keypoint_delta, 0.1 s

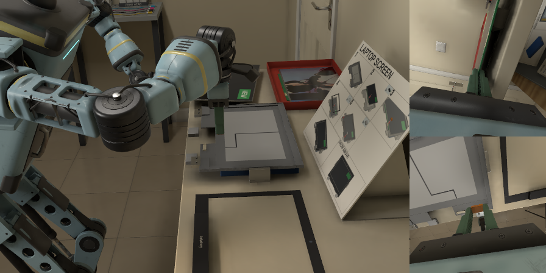R 8 526 1095, 0 100 0, -1 0 -100, 25. L -62 628 1686, 99 0 -17, 0 100 0, 3. Base. Camera 657, -2 45 89, 100 5 0

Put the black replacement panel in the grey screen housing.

R500500500499500475500500524 L500477498500495501500504501 B500500500
